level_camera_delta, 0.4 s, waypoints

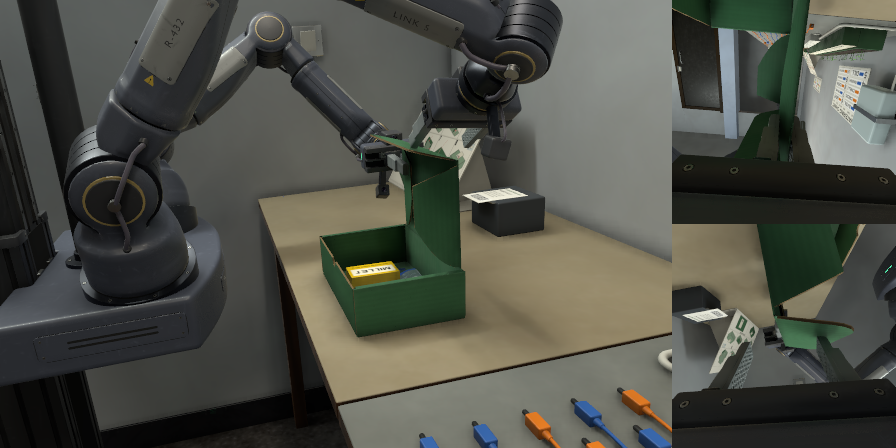R 145 114 759, -23 55 80, -97 -10 -21, 72. L 113 180 894, 21 7 -98, 98 -1 21, 9. Base. Camera 1173, -2 29 96, 100 8 0

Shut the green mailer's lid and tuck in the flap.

R503539501494499523501 L503500501500497501491 B500500500
